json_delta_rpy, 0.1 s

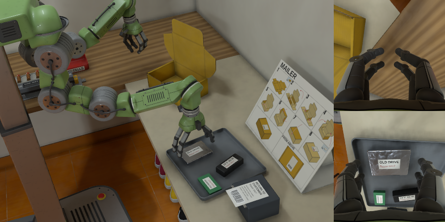R 462 -391 53, 0 0 -100, 100 8 0, 126, tips 19 -72 146, 18 72 147, -18 72 147, -18 -72 147. L 512 268 152, 9 2 -100, -55 84 -3, 24, tips 19 20 147, 18 -20 146, -18 -19 146, -18 20 146. Base. Camera -62 -1528 1134, 29 75 -59, 90 -42 -10

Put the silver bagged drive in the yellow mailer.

{"right": {"position": {"x": 0.3, "y": -0.4, "z": -9.6}}}
